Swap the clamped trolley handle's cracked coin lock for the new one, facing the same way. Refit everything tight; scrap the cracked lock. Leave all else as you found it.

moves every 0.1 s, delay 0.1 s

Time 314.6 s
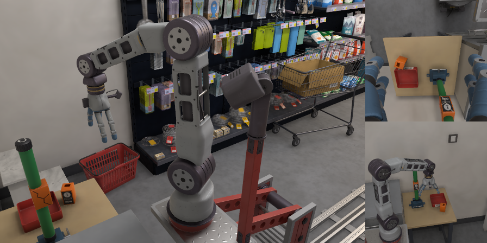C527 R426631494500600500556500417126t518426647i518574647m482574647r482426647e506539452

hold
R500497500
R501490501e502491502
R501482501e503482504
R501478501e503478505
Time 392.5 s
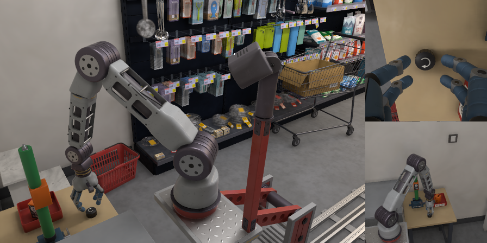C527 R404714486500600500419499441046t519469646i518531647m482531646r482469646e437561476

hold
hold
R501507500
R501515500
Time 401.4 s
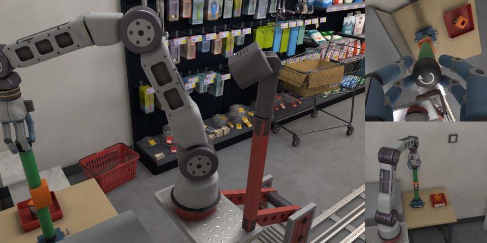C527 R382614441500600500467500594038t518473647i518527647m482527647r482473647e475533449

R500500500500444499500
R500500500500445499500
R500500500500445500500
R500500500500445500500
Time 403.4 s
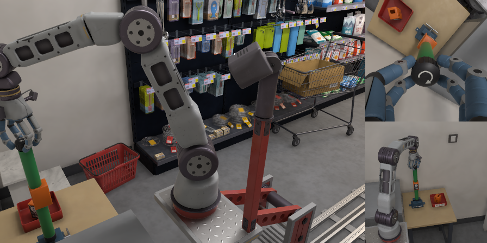C527 R382614441500600500598500478030t518477647i518524647m482523647r482476647e475533449

R500500499500521500500t500504499i500496499m500495499r500505499
R500500499500544500500t500509497i500489496m500488496r500511496
R500500500500554500500t500512496i500488495m500488495r500512495
R500500500500556500500t500512496i500487495m500487495r500514495
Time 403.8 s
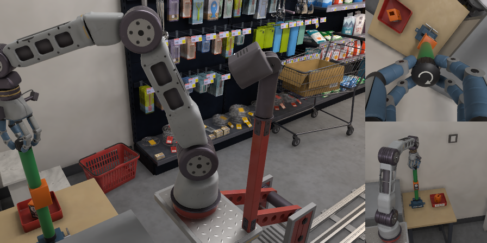C527 R382614441500600500590500456025t519479647i518520646m482520647r482480646e475533449

R500500500500556500500t500512495i500485494m500486494r500515494
R500499500500555500500t500513495i500484494m500484494r500517494
R501499500500555500500
R501499500500555500500
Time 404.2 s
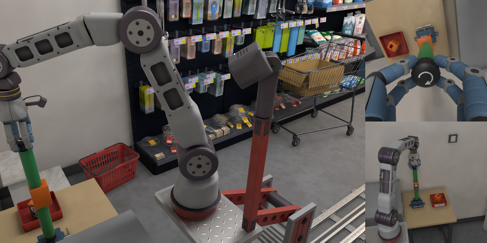C527 R382614441500600500528500404023t519480646i518519646m482518646r482481646e475533449

R501499499500555500500i500484494
R501499499500556500500
R501499500500556500500
R501499500500555501500
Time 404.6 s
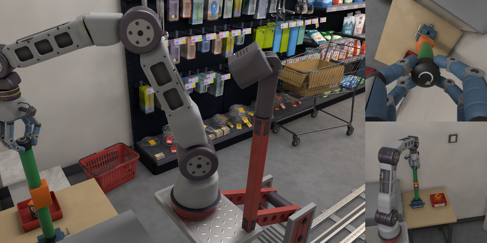C527 R382614441500600500447500415023t519481646i518519646m482518646r482481646e475533449

R501499499500555501500
R501499499499555500500
R501499499499556500500
R500499499500556500500
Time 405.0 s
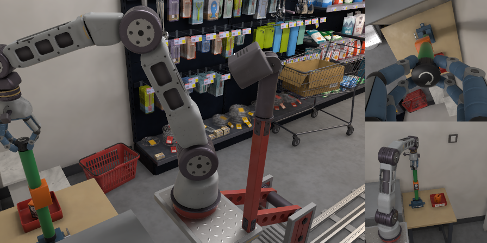C527 R382614441500600500402500482022t519481646i518519646m482519646r482481646e475533449

R500499499500555500500
R500499499500555500500
R500499499500555501500
R500499499500555501500
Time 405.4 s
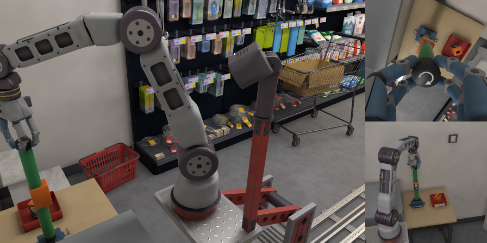C527 R382614441500600500421500561022t519481646i518519646m482519646r482481646e475533449

R500499499500556500500
R500499499500556500500
R500499499500555501500
R500499499500555501500t499509497i500487495m500487495r500512495
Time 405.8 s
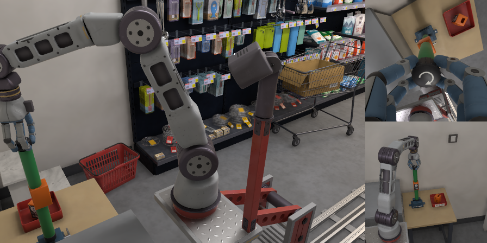C527 R382614441500600500492500600023t519481646i518520646m482519646r482481646e475533449

R500499499500556500500t500503499i500495499m500496499r500504499
R500499499500556500500t500499500i500500501m500501500r500499500
R500499500500555501500i500501500
R500500500500551501500t500499500r500499500
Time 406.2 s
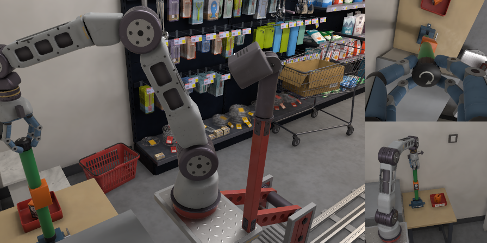C527 R382614441500600500569500572025t519480646i518521646m482520646r482481646e475533449

R500500500500532500500m500500499r500499500
R500500500500512500500t500497500i500503500m500503500r500497500
Rt500495500i500505500m500506500r500494500
Rt499494500i500506500m500507500r500493500
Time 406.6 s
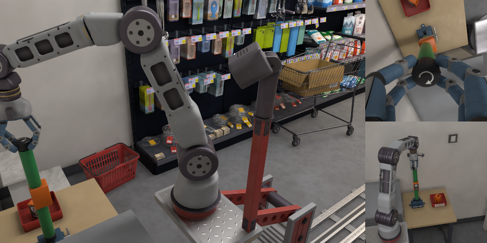C527 R382614441500600500595500531028t519478646i518522646m482522646r482479646e475533449

R500500500500498500500t499497500i500504500m500504500r500496500
R500500500500481500500i500501500
R500500500500459499500
R500500500500447499500
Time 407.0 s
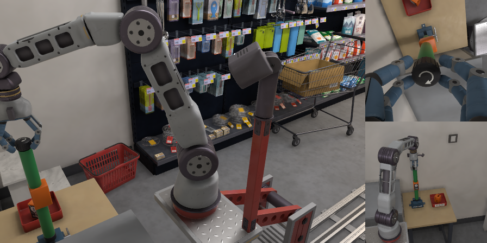C527 R382614441499600500591500542038t518473646i518527646m482527646r482473646e475533449

R500500500500445500500
R500500500500445500500
R500500500500445500500
R500500500500445500500
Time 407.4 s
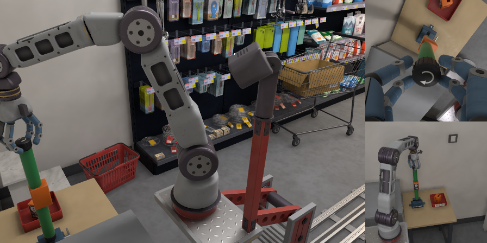C527 R382614441500600500532500595038t518473646i518527646m482527646r482473646e475533449

R500500500500445500500
R500500500500444500500
R500500500500444499500
R500500500500445499500
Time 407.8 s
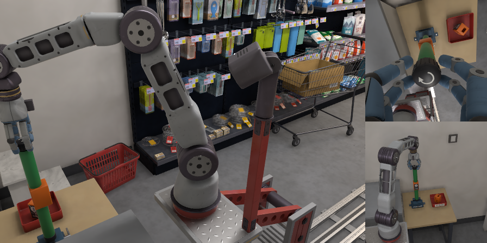C527 R382614440499600500451500587038t518473646i518527646m482527646r482473646e475533449

R500500500500445500500
R500499500500445500500
R500500500500445500500
R500501500500445500500
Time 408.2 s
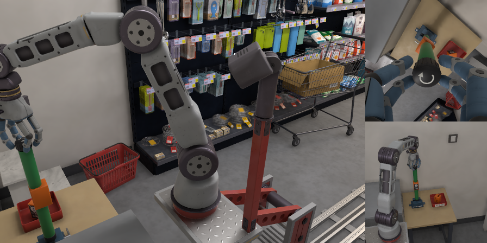C527 R382614441500600500403500523038t518473646i518527646m482527646r482473646e475533449

R500500500500444500500
R500500500500444500500
R500500500500445500500
R500500500500445500500
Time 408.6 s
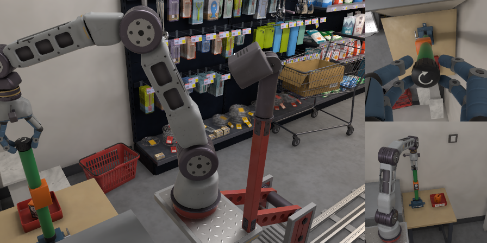C527 R382614440499600500418499443038t518473646i518527646m482527646r482473646e475533449

R500500500501445499500
R500500500501445500500
R500500500500444500500
R500500500500444500500
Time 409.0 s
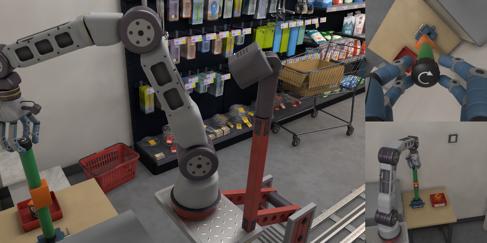C527 R382614440500600500487500401038t518473646i518527646m482527646r482473646e475533449

R500500500500445500500
R500500500500445500500
R500500500501445500500
R500500500501445500500t500504500i500496500m500496500r500504500
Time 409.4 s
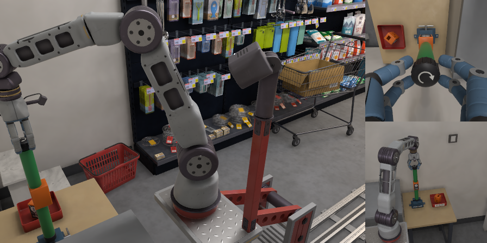C527 R382614441499600500565500424038t518473646i518527646m482527646r482473646e475533449

R500500500500446499500
R500500500500463499500t500504500i500496500
R500500500500487500500t500504500i500496500m500496500r500504500
R500499500500516501500t500499500i500496500r500504500
